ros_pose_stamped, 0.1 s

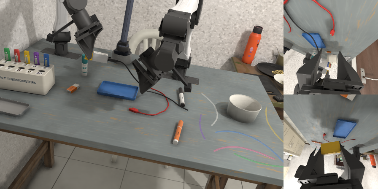R 382 -27 167, 1 58 -82, -91 -33 -24, 50. L 434 204 114, -17 -56 -81, 97 -24 -4, 50. Camera 1226 308 550, -86 -13 -50, -21 97 12
right_pose: {position: {x: 0.3821, y: -0.0269, z: 0.1670}, orientation: {x: -0.799, y: 0.518, z: 0.162, w: 0.256}}
right_gripper: {position: 0.0496}
left_pose: {position: {x: 0.4344, y: 0.2042, z: 0.1143}, orientation: {x: 0.746, y: 0.590, z: -0.255, w: 0.177}}
left_gripper: {position: 0.0500}

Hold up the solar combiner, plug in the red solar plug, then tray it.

right_pose: {position: {x: 0.3420, y: -0.0274, z: 0.1654}, orientation: {x: -0.797, y: 0.513, z: 0.122, w: 0.296}}
right_gripper: {position: 0.0396}
left_pose: {position: {x: 0.4323, y: 0.2041, z: 0.1108}, orientation: {x: 0.745, y: 0.591, z: -0.258, w: 0.174}}
